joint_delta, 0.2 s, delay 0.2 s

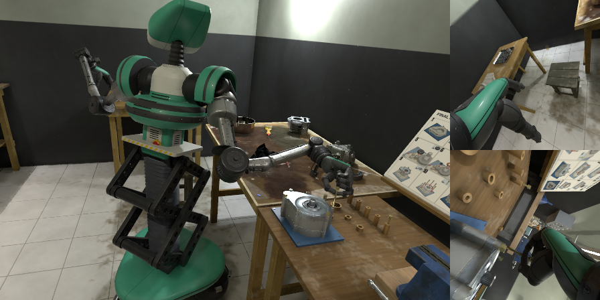R joints -36 27 59 112 -27 -104 3, -19 -696 142, -96 -10 -26, 11 -99 -3, 0, tips 19 38 106, 19 52 108, 7 43 68, -10 41 61, -21 40 55. L joints 5 50 79 90 59 -115 -44, 241 677 226, 0 0 -100, -100 0 0, 96, tips 15 12 123, 21 -106 124, 4 -106 125, -13 -107 122, -28 -104 102. Torso joints 199. Base. Camera -838 -746 581, 81 44 -39, 50 -86 6

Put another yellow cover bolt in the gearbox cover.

R496502492494503501512500t500502499i500498499m500500499r500500500l500500500 B500500500
